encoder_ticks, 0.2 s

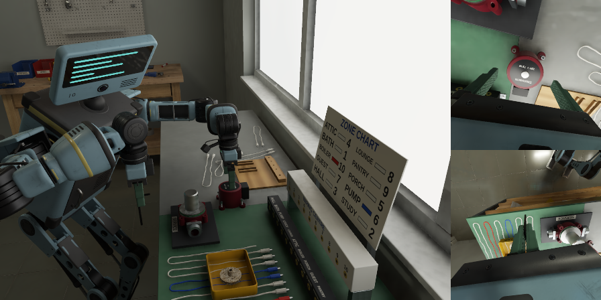R joints 139 54 -85 108 -74 105 -158, 467 -274 225, 0 0 -100, -57 82 0, 4. L joints 119 27 -81 86 88 -97 88, 570 129 104, 0 -1 -100, -49 87 -1, 110. Torso joints 346. Base. Camera 997 -986 737, -33 85 -40, 94 35 -4
3628,2664,1082,3280,1211,3243,247,4,3403,2353,1128,3023,3044,940,3046,110,346,0,0,2048

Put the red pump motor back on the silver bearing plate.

3628,2664,1081,3280,1211,3243,247,0,3390,2353,1124,3022,3033,951,3043,110,346,0,0,2048
